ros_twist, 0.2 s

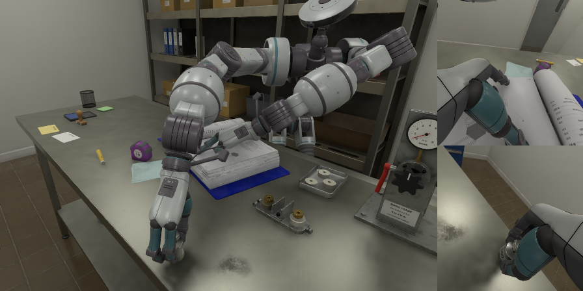R 1020 -560 30, -1 1 -100, 95 -31 -2, 34, tips 21 31 153, 30 85 154, 5 85 154. L 600 -473 81, -58 -45 -68, -64 76 4, 84, tips 23 14 152, 30 -130 154, 8 -50 80. Camera 1464 -463 477, -91 0 -41, -1 100 1

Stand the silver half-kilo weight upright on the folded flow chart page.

right_twist: {linear: {x: -0.001, y: 0.000, z: 0.124}, angular: {x: 0.00, y: 0.00, z: 0.00}}
right_gripper: {position: 0.019}
right_thumb: {thumb_x: 0.000, thumb_y: 0.000, thumb_z: 0.000}
right_index: {index_x: 0.000, index_y: 0.000, index_z: 0.000}
right_middle: {middle_x: 0.000, middle_y: 0.000, middle_z: 0.000}
left_twist: {linear: {x: 0.000, y: 0.000, z: 0.000}, angular: {x: 0.00, y: 0.00, z: 0.00}}
left_gripper: {position: 0.083}
left_thumb: {thumb_x: 0.000, thumb_y: 0.000, thumb_z: 0.000}
left_index: {index_x: 0.000, index_y: 0.000, index_z: 0.000}
left_middle: {middle_x: 0.000, middle_y: 0.000, middle_z: 0.000}
